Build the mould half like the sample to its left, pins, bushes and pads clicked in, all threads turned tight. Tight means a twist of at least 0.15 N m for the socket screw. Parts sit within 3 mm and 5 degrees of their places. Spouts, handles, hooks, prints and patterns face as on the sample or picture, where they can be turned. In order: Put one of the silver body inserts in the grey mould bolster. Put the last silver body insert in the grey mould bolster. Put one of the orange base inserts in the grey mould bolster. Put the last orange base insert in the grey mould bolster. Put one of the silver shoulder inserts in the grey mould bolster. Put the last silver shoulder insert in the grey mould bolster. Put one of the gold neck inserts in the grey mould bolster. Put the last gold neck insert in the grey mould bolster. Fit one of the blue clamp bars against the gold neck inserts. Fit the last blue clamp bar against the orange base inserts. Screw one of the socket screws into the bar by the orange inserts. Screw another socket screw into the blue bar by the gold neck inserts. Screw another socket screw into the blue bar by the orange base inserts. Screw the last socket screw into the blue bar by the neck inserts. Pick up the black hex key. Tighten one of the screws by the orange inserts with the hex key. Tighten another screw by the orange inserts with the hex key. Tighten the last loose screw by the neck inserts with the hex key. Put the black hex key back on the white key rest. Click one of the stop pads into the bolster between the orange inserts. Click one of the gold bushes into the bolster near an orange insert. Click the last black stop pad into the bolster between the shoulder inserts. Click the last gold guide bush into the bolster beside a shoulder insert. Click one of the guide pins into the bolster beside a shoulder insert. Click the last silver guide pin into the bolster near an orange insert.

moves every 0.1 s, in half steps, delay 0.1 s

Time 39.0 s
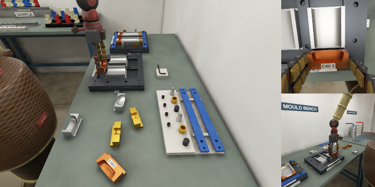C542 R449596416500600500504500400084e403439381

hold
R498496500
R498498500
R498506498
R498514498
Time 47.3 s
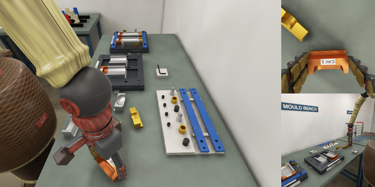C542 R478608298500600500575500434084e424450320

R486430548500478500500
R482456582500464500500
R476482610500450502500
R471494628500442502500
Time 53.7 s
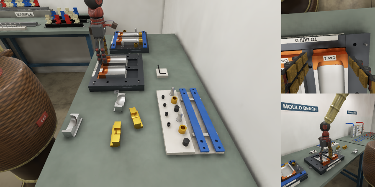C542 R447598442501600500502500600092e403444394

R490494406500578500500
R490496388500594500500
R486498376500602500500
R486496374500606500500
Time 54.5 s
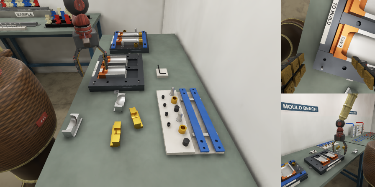C542 R443597397501600501598499521104e399435369

R486498374498606500500
R486498374498606500500
R486498374498606500500
R486496376498606500500
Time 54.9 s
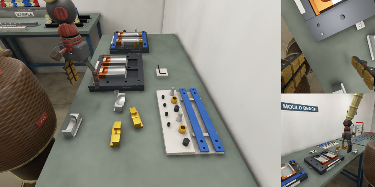C542 R440597371501600502586500448104e397433356

R486498376496606502500
R488500378496602502500
R490506392496590502500
R492514412498572500500
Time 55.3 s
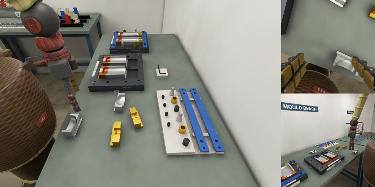C542 R437597350500600501536501407104e396432347

R494520442496548500500
R496520468496526500500
R500512486496510500500e528508494
R500504496
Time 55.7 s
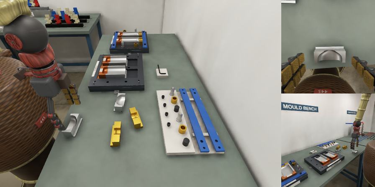C542 R436602336500600501498501400104e400434341

hold
hold
hold
R498506498
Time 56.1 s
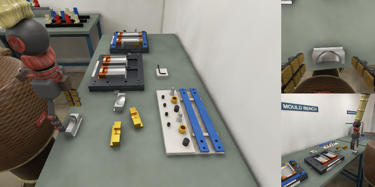C542 R436602336500600500498500400104e401434341

R498516498
R498534496
R498544496502500500460
R498540498502500500460
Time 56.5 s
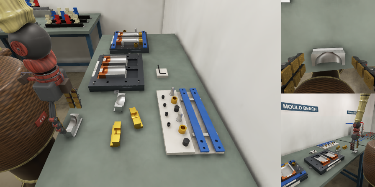C542 R436607336500600500498500400104e408439340

R496526500500500498460
R498510500
hold
R498496498500500500460
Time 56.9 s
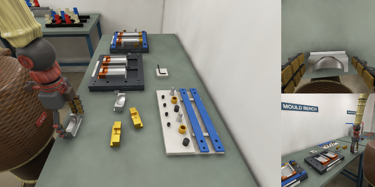C542 R436612336501600500498500400099e411442339

R498498498500500500460
R498498498500500500460
R498498498500498500490
R498498498500500500490
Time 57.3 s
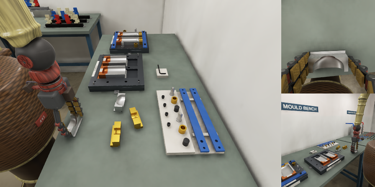C542 R436612336501600500498500400084e411442339

R498498500500500500490
hold
hold
R498498498
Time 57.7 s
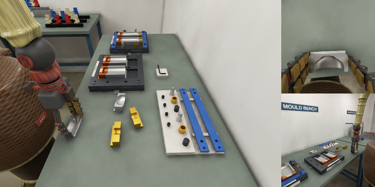C542 R436612336501600500498500400084e411442339

R498496498
R498486498
R498470498
R500442500
R500422504
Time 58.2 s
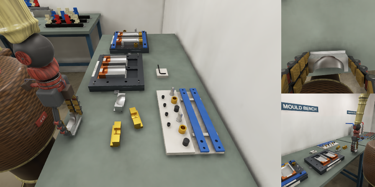C542 R436609336501600500498500400084e408440340

R506424520
R516440542
R532464572
R544484598502498500500
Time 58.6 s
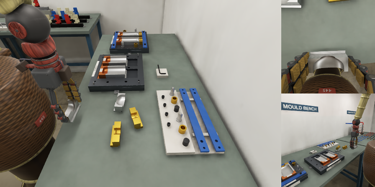C542 R439595344501600499498499400084e396430346

R550496618502496500500
R550498628
R551496630502498500500
R551496630504498500500
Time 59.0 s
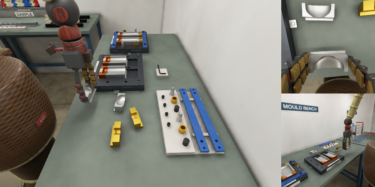C542 R449594366500600499499499400084e401432355

R553496630504498500500
R555496630504498500500
R555496630
R553498630502496498500
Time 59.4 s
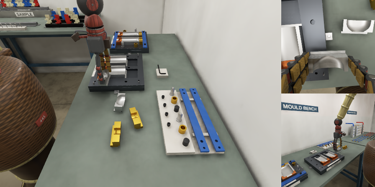C542 R460594392500600499501499400084e407436368

R555496630
R553496630
R555496630504498500500
R552498626
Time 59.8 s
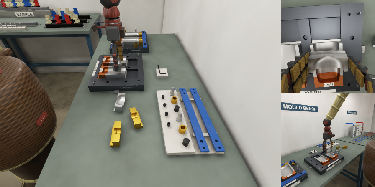C542 R473594422500600499503499400084e416445385

R548498616
R540498600502498498500
R528502570
R516506544
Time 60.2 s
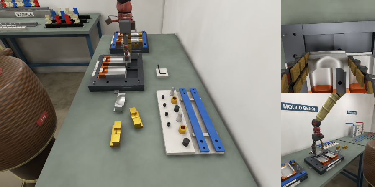C542 R481595442500600499504499400084e420452394

R506506518
hold
hold
hold
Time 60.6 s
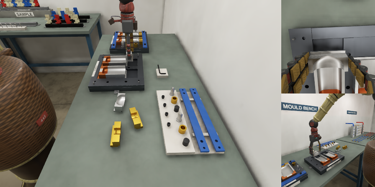C542 R483596446500600500504500400084e421455397

hold
R498498500
R500502500502500500500
R500512498
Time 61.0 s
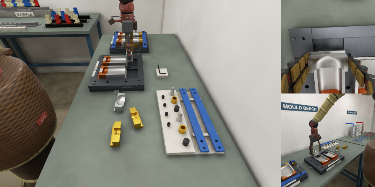C542 R483597446500600500504500400084e422455397

R498522498
R498524498
R498520498
R498510496
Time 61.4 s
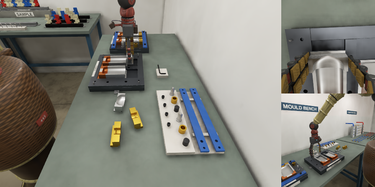C542 R483602446500600500504500400084e424458398

R496504494
R498502496
R498508498
R498512498
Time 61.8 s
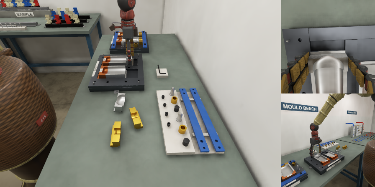C542 R483604445500600501504501400084e424460399

R496510498
R494502498
R490498498
R490498498
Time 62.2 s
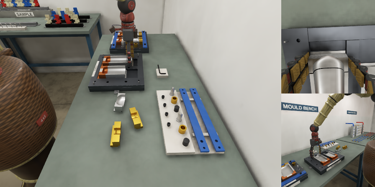C542 R482606445500600500504500400084e424460399

R492498498
hold
R494498498
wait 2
R494498498500500502510
